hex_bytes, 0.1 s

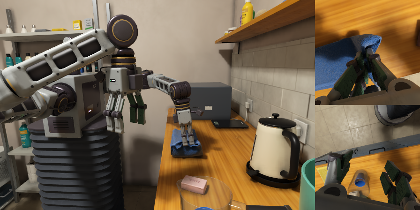R -87 153 501, 0 100 0, 56 0 83, 76. L 129 341 814, 15 99 -7, -9 -5 -99, 8. Camera 434, -1 21 98, 100 3 0

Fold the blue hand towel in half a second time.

8007FF80080080080053581974174C78E8037FFF38
